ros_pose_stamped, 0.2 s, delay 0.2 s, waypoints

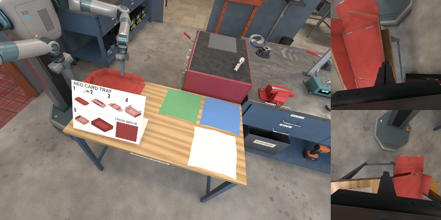R 422 -142 938, -3 14 -99, -4 99 14, 0. L 573 173 833, 5 -30 -95, -17 94 -31, 2. Base. Camera 1264 -616 1650, -21 59 -78, 90 43 8
right_pose: {position: {x: 0.4225, y: -0.1417, z: 0.9381}, orientation: {x: 0.019, y: -0.997, z: -0.070, w: 0.012}}
right_gripper: {position: 0.0000}
left_pose: {position: {x: 0.5726, y: 0.1725, z: 0.8334}, orientation: {x: -0.087, y: 0.984, z: -0.156, w: 0.013}}
left_gripper: {position: 0.0018}
base: {forward: 0.0000, left: 0.0000, turn_left: 0.000}

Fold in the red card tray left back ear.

right_pose: {position: {x: 0.4226, y: -0.1421, z: 0.9380}, orientation: {x: 0.019, y: -0.997, z: -0.070, w: 0.012}}
right_gripper: {position: 0.0001}
left_pose: {position: {x: 0.5648, y: 0.1739, z: 0.8334}, orientation: {x: -0.123, y: 0.980, z: -0.155, w: 0.018}}
left_gripper: {position: 0.0029}
